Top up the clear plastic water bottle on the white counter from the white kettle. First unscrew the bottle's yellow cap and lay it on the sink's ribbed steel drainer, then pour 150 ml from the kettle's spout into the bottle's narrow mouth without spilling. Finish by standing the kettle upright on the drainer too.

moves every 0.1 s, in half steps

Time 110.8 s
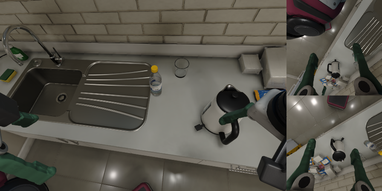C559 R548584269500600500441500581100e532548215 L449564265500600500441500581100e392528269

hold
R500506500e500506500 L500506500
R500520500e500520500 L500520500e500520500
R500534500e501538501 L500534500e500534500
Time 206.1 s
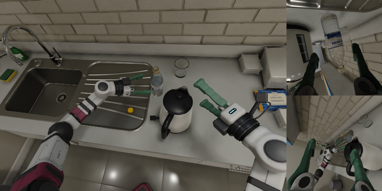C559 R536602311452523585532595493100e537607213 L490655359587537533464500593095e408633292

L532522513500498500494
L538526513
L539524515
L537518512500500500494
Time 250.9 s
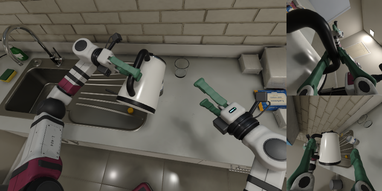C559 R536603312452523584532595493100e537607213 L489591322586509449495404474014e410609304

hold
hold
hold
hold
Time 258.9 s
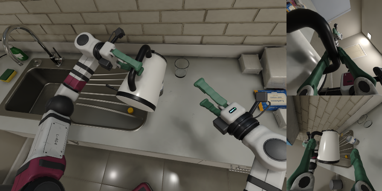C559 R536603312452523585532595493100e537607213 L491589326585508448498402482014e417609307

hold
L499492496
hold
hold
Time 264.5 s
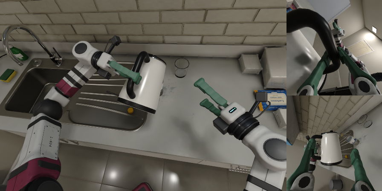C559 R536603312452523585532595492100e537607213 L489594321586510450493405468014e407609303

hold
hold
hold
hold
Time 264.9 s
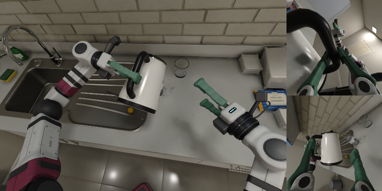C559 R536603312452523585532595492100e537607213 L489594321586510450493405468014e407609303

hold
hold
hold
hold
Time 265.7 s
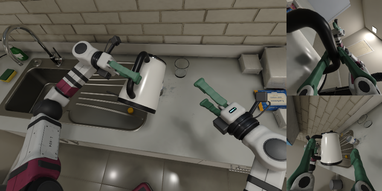C559 R536603312452523585532595492100e537607213 L489594321586510450493405468014e407609303

hold
hold
hold
hold
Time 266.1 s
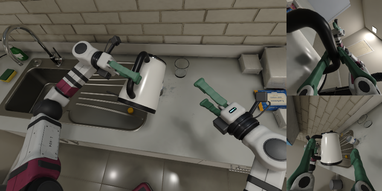C559 R536603312452523585532595492100e537607213 L489594321586510450493405468014e407609303

hold
hold
hold
hold
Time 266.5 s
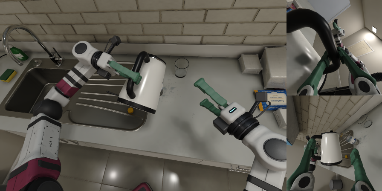C559 R536603312452523585532595492100e537607213 L489594321586510450493405468014e407609303

hold
hold
hold
hold
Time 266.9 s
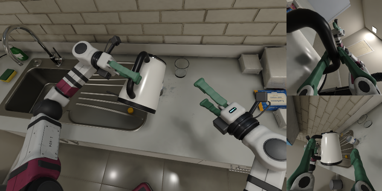C559 R536603312452523585532595492100e537607213 L489594321586510450493405468014e407609303

hold
hold
hold
hold
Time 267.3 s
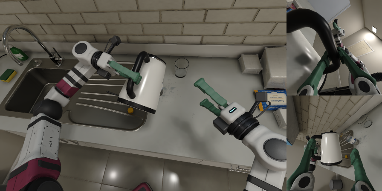C559 R536603312452523585532595492100e537607213 L489594321586510450493405468014e407609303

hold
hold
hold
hold
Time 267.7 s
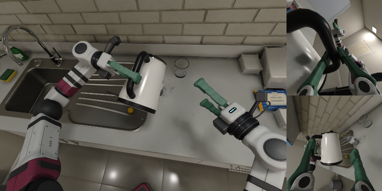C559 R536603312452523585532595492100e537607213 L489594321586510450493405468014e407609303

hold
hold
hold
hold
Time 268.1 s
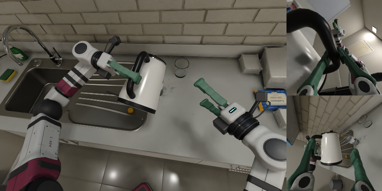C559 R536603312452523585532595492100e537607213 L489594321586510450493405468014e407609303

hold
hold
hold
hold
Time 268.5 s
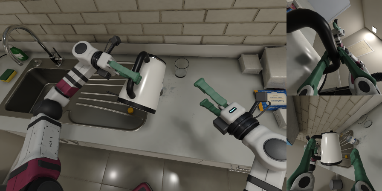C559 R536603312452523585532595492100e537607213 L489594321586510450493405468014e407609303

hold
hold
hold
hold
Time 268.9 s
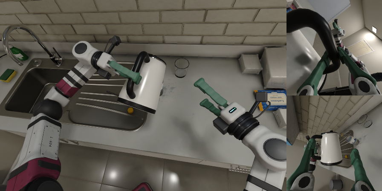C559 R536603312452523585532595492100e537607213 L489594321586510450493405468014e407609303

hold
hold
hold
hold
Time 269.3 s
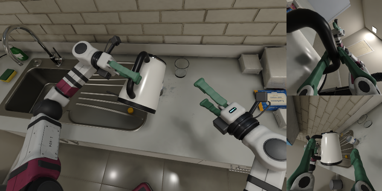C559 R536603312452523585532595492100e537607213 L489594321586510450493405468014e407609303

hold
hold
hold
hold
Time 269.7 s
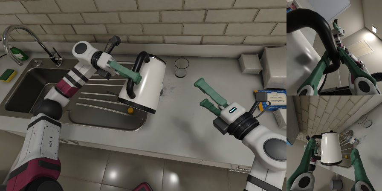C559 R536603312452523585532595492100e537607213 L489594321586510450493405468014e407609303

hold
hold
hold
hold
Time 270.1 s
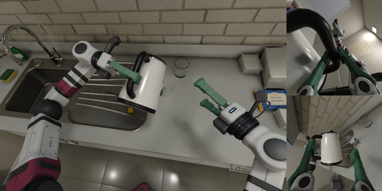C559 R536603312452523585532595492100e537607213 L489594321586510450493405468014e407609303

hold
hold
hold
hold
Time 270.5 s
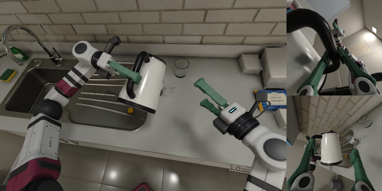C559 R536603312452523585532595492100e537607213 L489594321586510450493405468014e407609303

hold
hold
hold
hold
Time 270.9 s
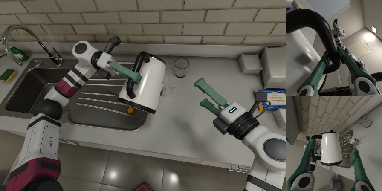C559 R536603312452523585532595492100e537607213 L489594321586510450493405468014e407609303

hold
hold
hold
hold
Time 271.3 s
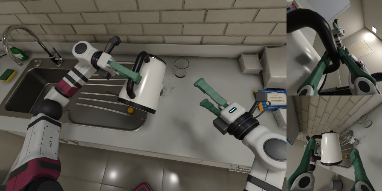C559 R536603312452523585532595492100e537607213 L489594321586510450493405468014e407609303

hold
L497496491504500499500
L495496489507500496500
L492498483511500495500
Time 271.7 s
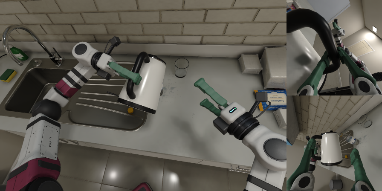C559 R536603312452523585532595492100e537607213 L489594320586510450491406467014e406608303

L490500479517500495500
L485504479521500493500
L479508481524500491500
L475512488524500491500
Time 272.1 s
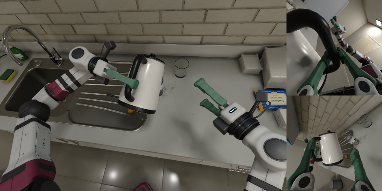C559 R536603312452523584532595493100e537607213 L486596317587512452486412454014e398603300

L470514498524500491500
L466520508527500491500
L463524516528498489500
L464528521528496489500
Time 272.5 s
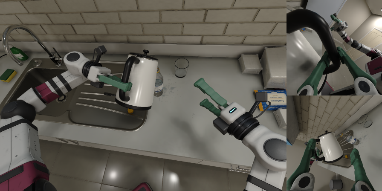C559 R536603312452523584532595493100e537607213 L479602319588514455481423439014e391597296

L464534521528496489500
L466540519528494489500
L469544519528492489500
L470548518527492491500
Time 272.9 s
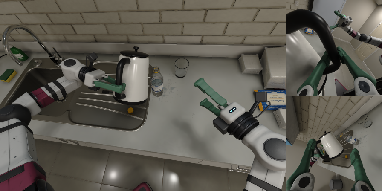C559 R536603312452523584532595492100e537607213 L471612325592515463479437425014e388600294

L471552516528490492500
L471554516530490493500
L471552516530490493500
L471552516530488493500
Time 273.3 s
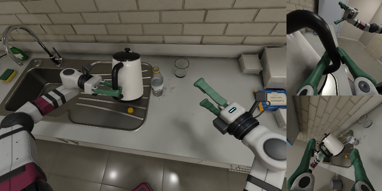C559 R536603312452523584532595492100e537607213 L465625330595516473483453413014e385607290

L471552514530486493500
L470550512530486493500
L470548512530488496500
L470548512531488498500
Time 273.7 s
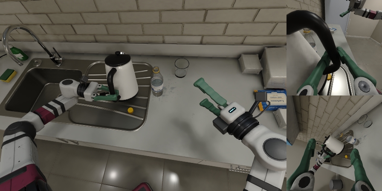C559 R536603312452523584532595492100e537607213 L458638334598515486491469405014e383615285

L469546511531486498500
L467542509528486498500
L469538508528488498500
L474532505527488499500
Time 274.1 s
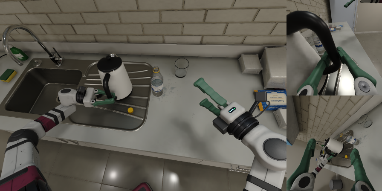C559 R536603312452523584532595492100e537607213 L452648337599515498500484401014e383622280

L480524502523490500500
L486514500518494502500
L493506498516498502500
L497500497
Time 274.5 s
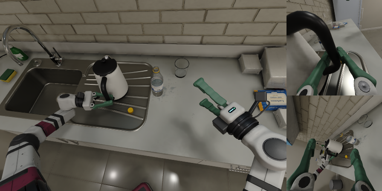C559 R536603312452523584532595492100e537607213 L447654338599515506507494400014e382625278

L499494496508500500500
hold
hold
L501496496511500500500
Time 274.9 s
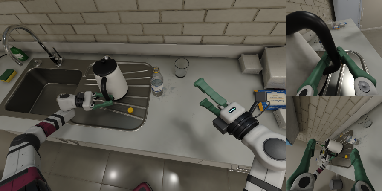C559 R536603312452523585532595492100e537607213 L447655338599515506507494400014e382625278

L503502494514500500500
L502510493516500499500
L500516492516500499500
L499518493514500500500
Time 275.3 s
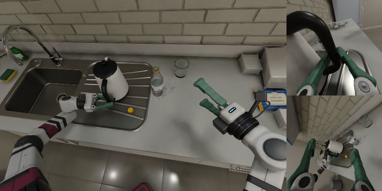C559 R536603312452523585532595492100e537607213 L448657337599513507507498400014e384628277

L499514493
L500512494
L499508496
L499502496508500500500
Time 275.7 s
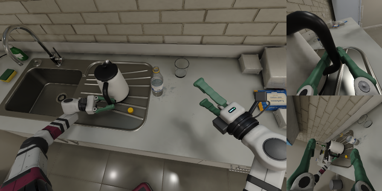C559 R536603312452523584532595492100e537607213 L447662337599513507507499400014e387632277

L499502496506500500531
hold
hold
hold
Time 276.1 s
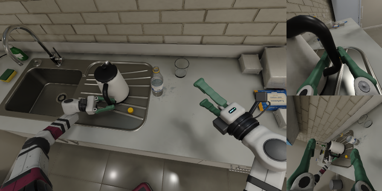C559 R536603311452523585532595493100e537606213 L447662337599513507507500400021e387632277

hold
hold
hold
L500502500
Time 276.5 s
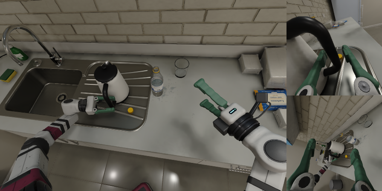C559 R536603311452523585532595493100e537607213 L447663336599513507507501400046e387632277

hold
hold
hold
hold
